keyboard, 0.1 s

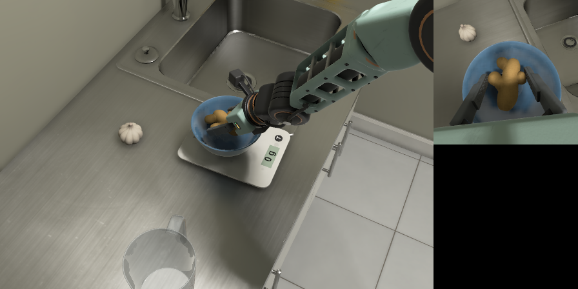R 14 791 672, -53 74 41, 60 0 80, 64. Camera 875, 0 79 61, 100 0 0

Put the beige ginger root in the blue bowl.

> d1 f4 x10
